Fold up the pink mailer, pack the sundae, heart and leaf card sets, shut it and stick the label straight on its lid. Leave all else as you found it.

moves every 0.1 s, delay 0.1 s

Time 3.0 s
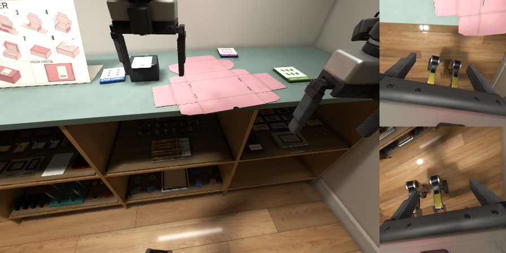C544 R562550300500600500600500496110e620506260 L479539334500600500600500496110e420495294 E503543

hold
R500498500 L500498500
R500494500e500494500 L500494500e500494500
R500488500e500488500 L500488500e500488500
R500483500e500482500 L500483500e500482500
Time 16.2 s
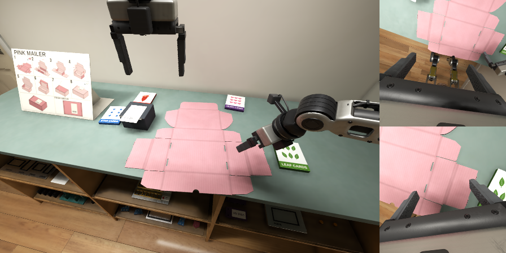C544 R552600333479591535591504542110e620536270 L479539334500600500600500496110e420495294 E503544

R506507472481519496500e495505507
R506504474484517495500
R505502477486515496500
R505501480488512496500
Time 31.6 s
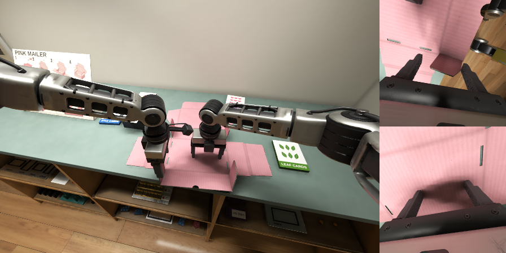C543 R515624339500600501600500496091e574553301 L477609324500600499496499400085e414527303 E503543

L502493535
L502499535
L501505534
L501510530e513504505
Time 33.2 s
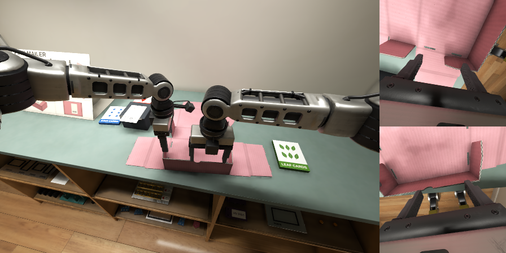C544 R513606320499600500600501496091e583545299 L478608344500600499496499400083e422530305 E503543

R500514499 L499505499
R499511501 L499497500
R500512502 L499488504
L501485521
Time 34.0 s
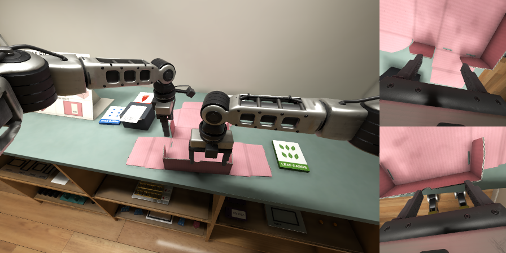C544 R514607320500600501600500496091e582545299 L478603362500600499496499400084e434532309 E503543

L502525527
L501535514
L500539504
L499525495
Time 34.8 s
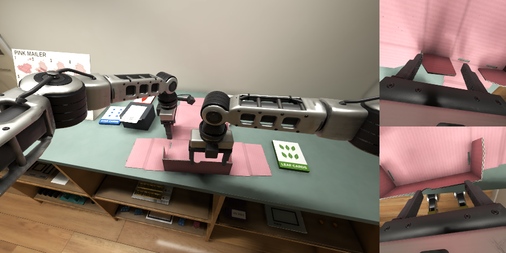C544 R514607320500600501600500498091e582545299 L478615365500600502496502400085e439540309 E503543

L498484475
L498488472
L497493469
L497498468
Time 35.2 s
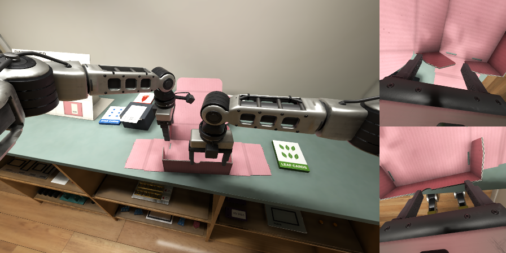C544 R514607320500600501600500498091e582546299 L478608356500600502496502400085e429533308 E503543

L497503468e483493495
L497508471e487496496
L497511475497500500496e490500497
L497513483
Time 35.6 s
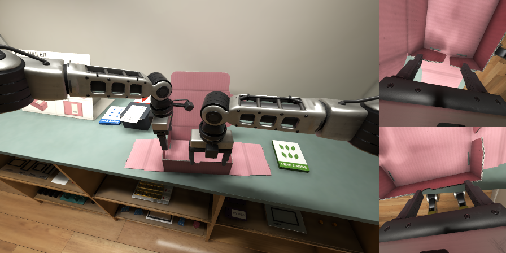C544 R514608320500600501600500498091e582546300 L477608344501600502496502400084e421529305 E503544

R500510501 L498514491497500501495
R501502502 L498515493497500501500
R504492503499502500460 L498516494
R517485507499501500460
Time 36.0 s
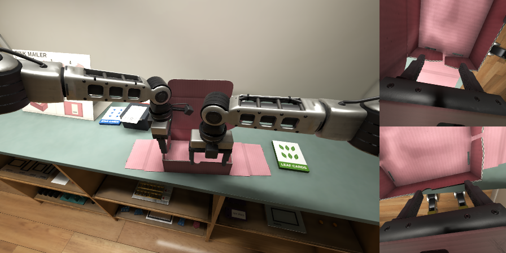C544 R514607320500600500600500497085e582546299 L477609342500600502496502400075e420530305 E503543

R531484511500501501460
R544491513500501501460
R553497514500500500470e536493480
R558502515e536493477
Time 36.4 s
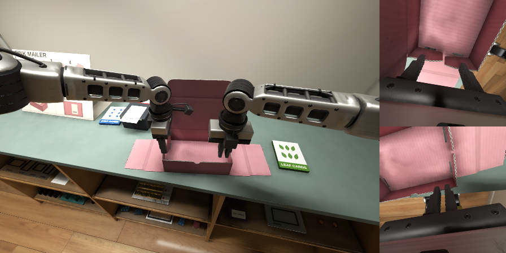C544 R532602326499600500600501496000e596542293 L477609342500600501496501400074e420529305 E503543

R561505515e534494475
R561506514
R561506514
R560509514
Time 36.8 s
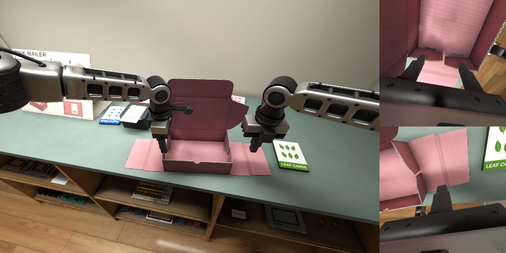C544 R555603331499600500600501496000e607540285 L477609342500600501496501400074e420529305 E503543

R556514513
R542527510
R526538507
R511539503
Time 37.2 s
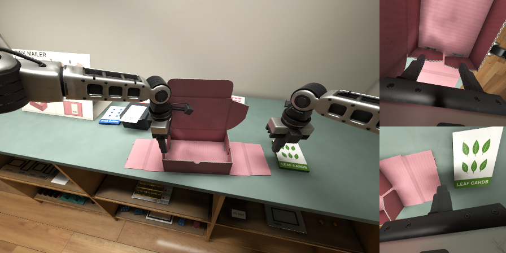C544 R576612336499600500600501496000e614542277 L477609342500600501496501400074e420529305 E503543

R502534502
R499525501e495507504
R499517500
R500508501
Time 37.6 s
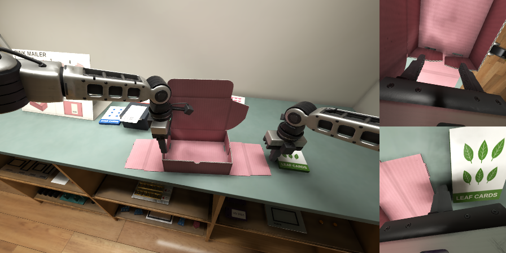C544 R577625337500600500600500496000e612547278 L477609342500600501496501400074e420529305 E503543

hold
hold
R494502501
R489502502
R487501502
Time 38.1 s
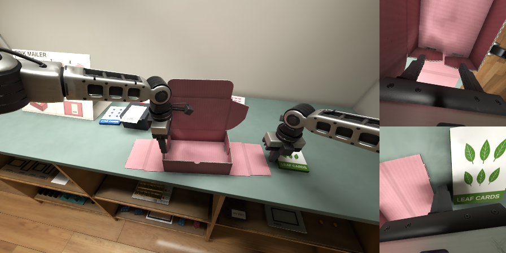C544 R576626337500600500600500496000e611548279 L477609342500600501496501400074e420530305 E503543

R491501501500499500500
R494501501
R494500501
R494497501
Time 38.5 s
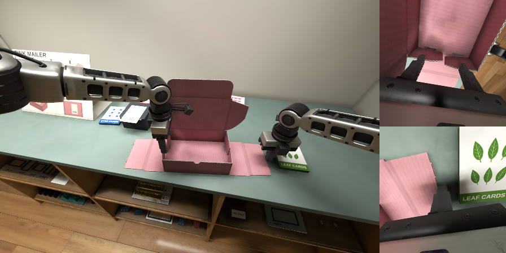C544 R574626337501600500600499497000e610548280 L477609342500600501496501400074e420529305 E503543

R494493501
R494489501
R493486501
R491485501500500504500
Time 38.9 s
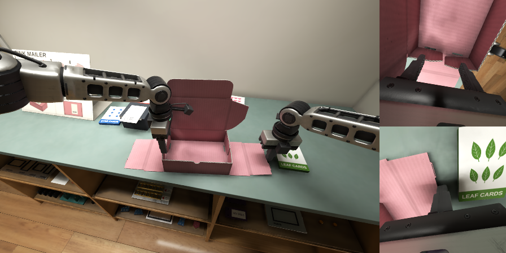C544 R574622337501600500600499496000e611547279 L477609342500600501496501400074e420529305 E503543

R489484502500500507500
R485486502500499511500
R482489502500499515500
R479495502501499519500
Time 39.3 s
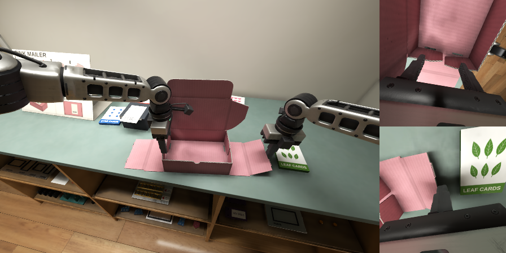C544 R571616337491600500600509497000e613546277 L477609342500600501496501400074e420529305 E503543

R476501502501500521500
R474507501500500521500
R479507502500500519500
R484501502501500516500e502504496 L499516495
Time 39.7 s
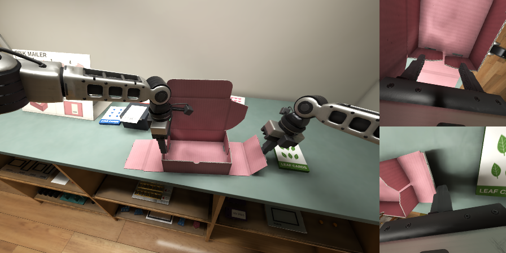C544 R562616337464593501593536497000e614550274 L477609342500600501496501400074e420529305 E503544

R487494502501500511500e502501497
R486487502501500507500e501499499
R484484502500500504510
R484485502500500503508
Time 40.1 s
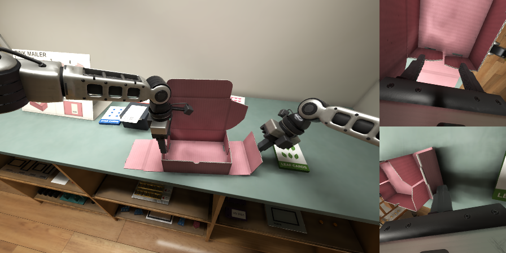C544 R557612338451587502587549497000e615549274 L477609342500600501496501400075e420529305 E503544

R484488502500500503526
R485493502500500504500
R486496502500500505535
R485501502500500507500
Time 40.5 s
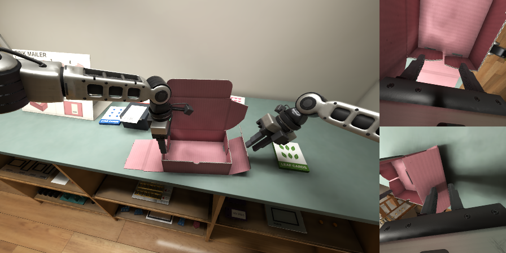C544 R551608338446584502584554497041e614549275 L477609342500600501496501400074e420529305 E503543

R483504502500500508500
R478505502500500511500
R474504503501500512500
R475502503501500510500
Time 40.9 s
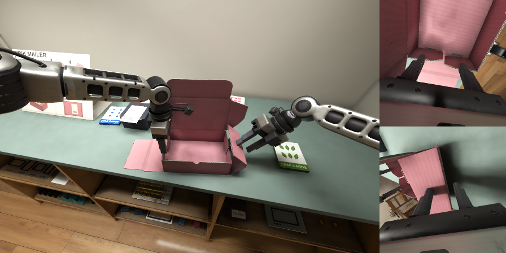C544 R543608338435576502576565498046e612554275 L477609342500600501496501400074e420529305 E503543

R477500502500500506500
R480500502500500501500
R483501502499500496500
R489504502499500489500e492489515
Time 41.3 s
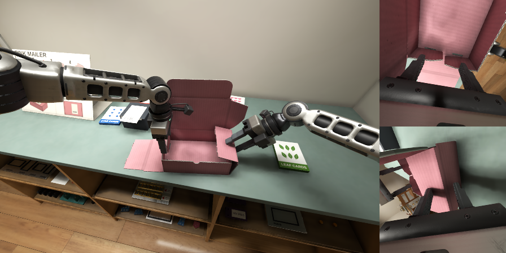C544 R534608338429571503571571498046e610556277 L477609342500600501496501400074e420529305 E503543

R493508501499500484500
R496510501499500481500
R498511501498500481500
R498511501498500481500
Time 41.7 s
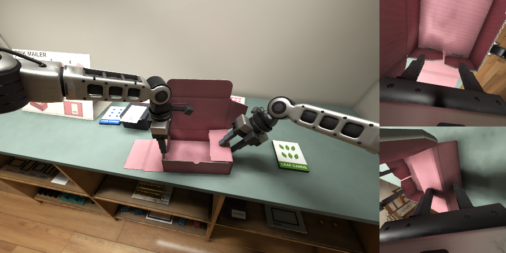C544 R531610339448586502586552497046e605550285 L477609342500600501496501400074e420529305 E503543

R499512501499500481497
R500513502501500480497
R500514503503500480497
R501515505507501480500
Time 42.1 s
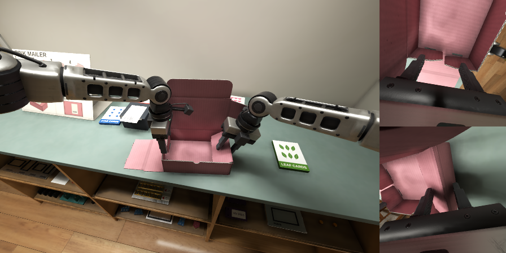C544 R530615339474597503597526498040e597547292 L477609342500600501496501400075e420529305 E503543

R502515506511502481495e484492512
R504513507515502485500
R505510508517502490500
R506506508518501495497
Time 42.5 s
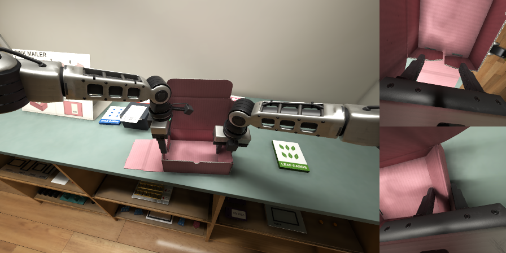C544 R531619341496598519600504498036e592545295 L477609342500600501496501400075e420529305 E503543

R507503508518501497484
R509501509518501498500
R507500509518500499490
R507500508512500499490
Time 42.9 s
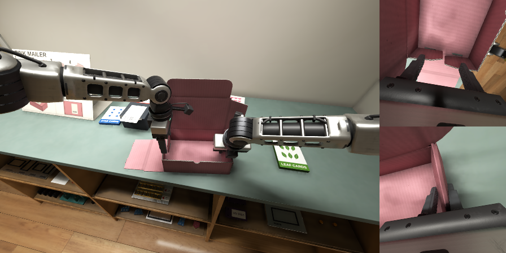C544 R533620343501588547600501497019e596547292 L477609342500600501496501400075e420529305 E503543

R505500506504501499491
R505501505
R504502505
R503508504
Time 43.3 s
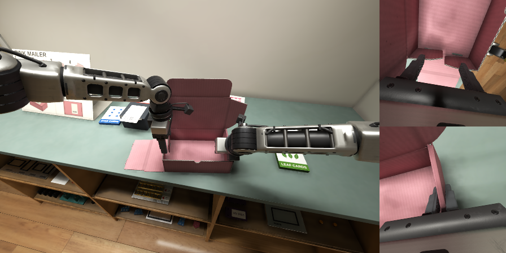C544 R534620344500585552600501498012e597548292 L477609342500600501496501400075e420529305 E503543

R503514504
R503520504
R503523503e495509501
R502522502e496507501
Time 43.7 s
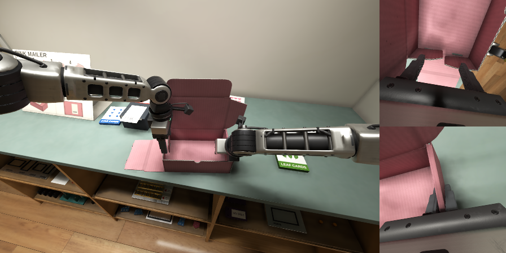C543 R534621345501584554600501498011e596549292 L477609342501600501496501400075e420530306 E503543

hold
hold
hold
hold
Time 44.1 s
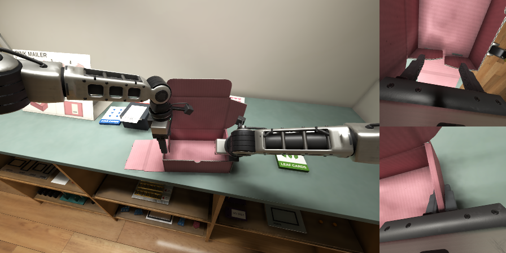C543 R534622345501585553600501497010e596549293 L477609342501600501496501400075e420530306 E503543

hold
R502507503500500500505
R502496503500500500497
R502494503501501500494
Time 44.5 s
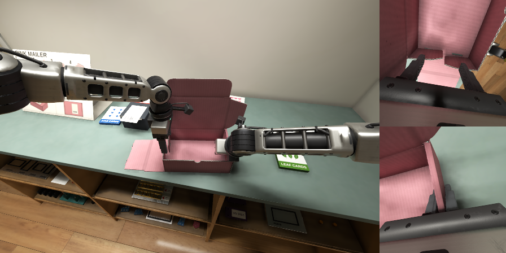C544 R534621344501586552600501498011e597548292 L477608342501600501496501400075e420529305 E503543

R501495504502501500497
hold
R502500503 L499516496
R502507503501500500506
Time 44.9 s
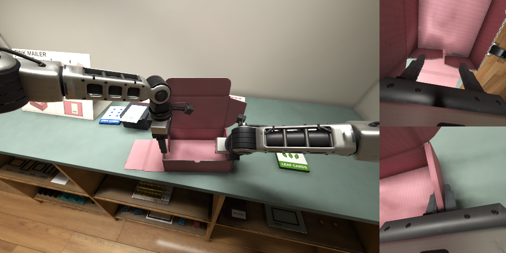C544 R534620344501585552600500497010e597548292 L477608342500600501496501400075e420529305 E503543

R501514503
R501518503501502500500
R501523503e494510501 L498516496
R502524502
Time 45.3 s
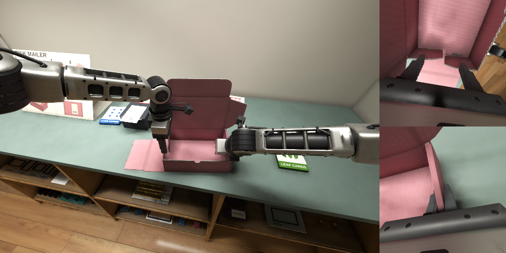C543 R534622345500585553600501498010e597549292 L477609342500600501496501400075e420530306 E503543

hold
hold
hold
R501507507500499499510
R501495510500498499504
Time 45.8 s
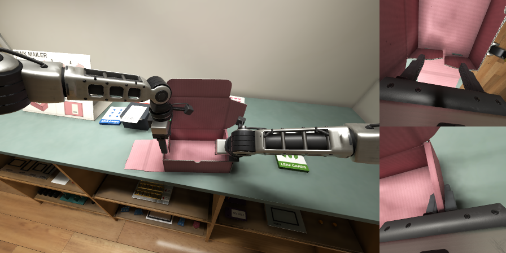C543 R534622345500585553600501498010e596549293 L477609342501600501496501400075e420530306 E503543

R501492511502498500500
hold
R500500502
R500501502
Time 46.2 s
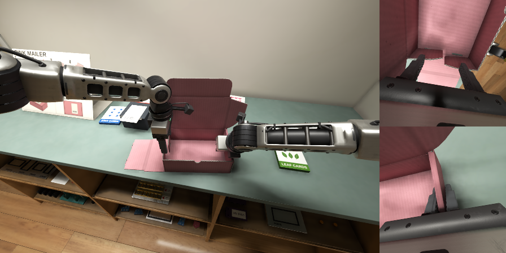C544 R534620346499585553600501500014e597547292 L477608342500600501496501400075e420529305 E503543

hold
R500501501500500500496
hold
R501502501
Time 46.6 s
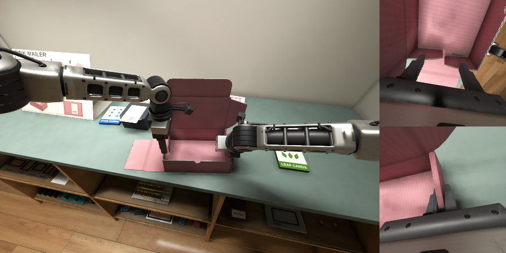C544 R534620347499585553600501500010e597548292 L477609342501600501496501400075e420529305 E503543

hold
R501503501
R501508501
R501515501
R501518501
R501521500
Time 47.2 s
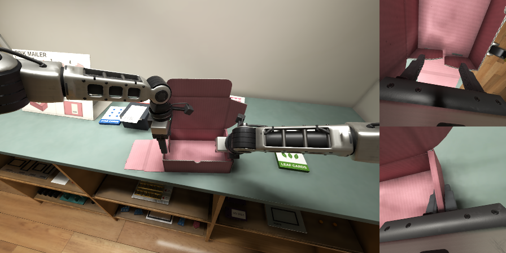C543 R534622347499584554600501500010e596549292 L477609342501600501496501400075e420530305 E503544

R501521500e495508501
Re496506501
R501519501
hold
